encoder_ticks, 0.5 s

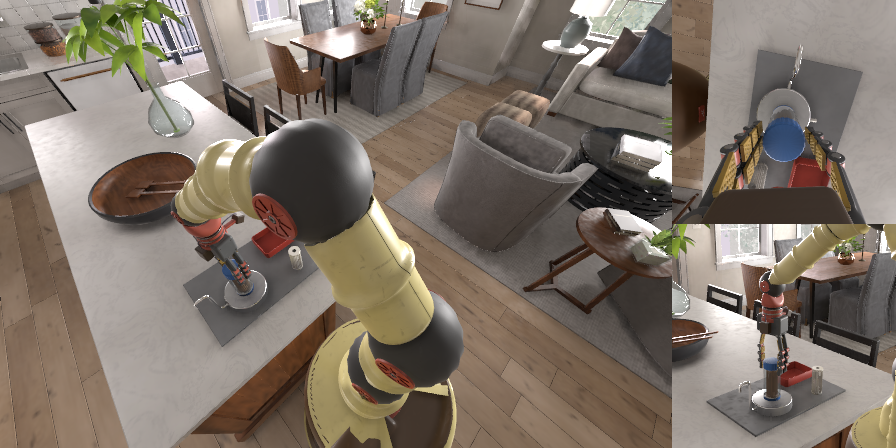R joints -9 -3 32 102 0 49 -92, 502 70 165, 1 0 -100, 98 19 1, 67. Torso joints 266. Camera 28 136 837, 43 -47 -77, -73 -68 0
1951,2010,2411,3209,2045,2605,1001,67,266

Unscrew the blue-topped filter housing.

1953,2008,2411,3211,2049,2603,1718,67,266
